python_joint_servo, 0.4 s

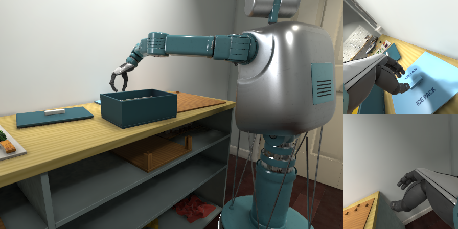R joints 7 68 20 119 86 -43 64, 537 -327 1011, 34 83 -44, 93 -38 0, 48, tips 15 15 124, 24 79 125, 6 78 125. L joints 107 47 -100 63 58 -98 109, 613 506 887, 1 5 -100, 7 -100 -5, 28, tips 15 -25 124, 24 -68 125, 6 -69 125. Torso joints 196. Base. Camera -473 930 1068, 79 -55 -27, -57 -82 2
right.servo_j([0.127, 1.179, 0.354, 2.075, 1.495, -0.750, 1.119])
right.gripper.move(0.048)
right.move_thumb(0.015, 0.015, 0.124)
right.move_index(0.024, 0.079, 0.125)
right.move_middle(0.006, 0.078, 0.125)
left.servo_j([1.863, 0.817, -1.748, 1.108, 1.014, -1.704, 1.911])
left.gripper.move(0.028)
left.move_thumb(0.015, -0.025, 0.124)
left.move_index(0.024, -0.068, 0.125)
left.move_middle(0.006, -0.069, 0.125)
torso.move(0.196)
base.move(0.000, 0.000, 0.000)

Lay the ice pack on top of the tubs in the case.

right.servo_j([0.126, 1.178, 0.355, 2.076, 1.496, -0.750, 1.117])
right.move_thumb(0.016, 0.014, 0.124)
right.move_middle(0.006, 0.079, 0.125)
left.servo_j([1.801, 0.726, -1.742, 0.931, 1.015, -1.675, 1.919])
left.move_thumb(0.015, -0.026, 0.125)
